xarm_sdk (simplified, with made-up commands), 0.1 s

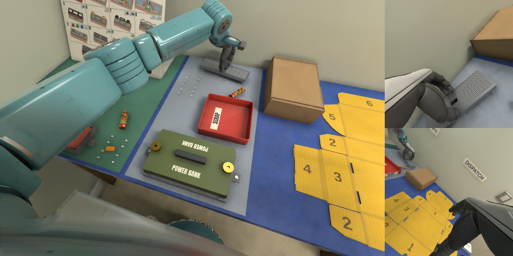R 315 -453 268, -1 0 -100, 100 0 -1, 96, tips 15 -12 123, 21 106 124, 4 106 125. L 736 70 36, -1 -3 -100, -98 17 1, 40, tips 14 -19 124, 24 -72 125, 7 -75 125. Base. Head 18 57. Camera 178 22 425, 52 17 -84, 31 -95 0
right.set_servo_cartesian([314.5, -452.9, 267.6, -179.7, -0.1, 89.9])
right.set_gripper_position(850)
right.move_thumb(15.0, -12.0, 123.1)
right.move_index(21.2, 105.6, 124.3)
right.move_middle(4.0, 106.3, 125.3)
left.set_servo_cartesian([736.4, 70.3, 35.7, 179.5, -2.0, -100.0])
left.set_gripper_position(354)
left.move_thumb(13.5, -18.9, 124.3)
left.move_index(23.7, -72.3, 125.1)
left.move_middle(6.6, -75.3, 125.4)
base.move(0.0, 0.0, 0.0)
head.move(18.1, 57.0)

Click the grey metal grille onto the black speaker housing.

left.set_servo_cartesian([735.7, 70.9, 71.1, 179.6, -2.0, -100.0])
left.set_gripper_position(222)
left.move_thumb(16.1, -38.9, 120.2)
left.move_index(22.6, -64.1, 123.3)
left.move_middle(6.3, -64.4, 122.4)
